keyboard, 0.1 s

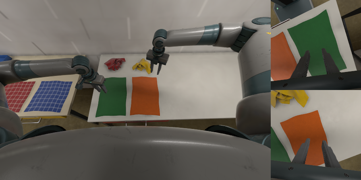R 147 560 451, 8 100 1, 88 -7 -46, 39. L -232 598 310, 8 100 0, -97 8 22, 39. Base. Head 0 62. Camera 1627, 0 88 47, 100 0 0

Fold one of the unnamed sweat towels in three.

B 1 11 -0.1
